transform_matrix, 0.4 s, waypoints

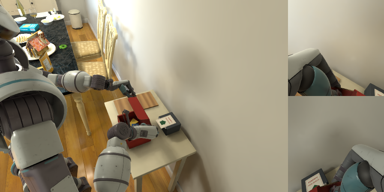R 499 -286 191, 65 36 -67, 48 -88 0, 0, tips 21 43 153, 25 67 155, 9 54 93. L 591 -19 191, 28 -68 -68, -93 -38 0, 0, tips 20 -43 153, 25 -65 155, 9 -54 93. Camera 33 -686 1015, 51 52 -69, 73 -68 3
right matrix: 0.592 0.481 0.647 0.499 0.322 -0.877 0.357 -0.286 0.739 -0.003 -0.674 0.191; gripper: 0.000; thumb: 0.021 0.043 0.153; index: 0.025 0.067 0.155; middle: 0.009 0.054 0.093
left matrix: 0.255 -0.927 0.276 0.591 -0.626 -0.375 -0.684 -0.019 0.737 0.002 -0.676 0.191; gripper: 0.000; thumb: 0.020 -0.043 0.153; index: 0.025 -0.065 0.155; middle: 0.009 -0.054 0.093

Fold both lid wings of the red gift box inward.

right matrix: 0.657 0.220 0.721 0.488 0.146 -0.976 0.164 -0.261 0.740 -0.002 -0.673 0.192; thumb: 0.023 0.057 0.149; index: 0.027 0.053 0.150; middle: 0.009 0.054 0.086
left matrix: 0.417 -0.783 0.461 0.566 -0.526 -0.622 -0.580 -0.031 0.741 -0.001 -0.671 0.191; thumb: 0.024 -0.059 0.148; index: 0.027 -0.054 0.150; middle: 0.009 -0.055 0.086
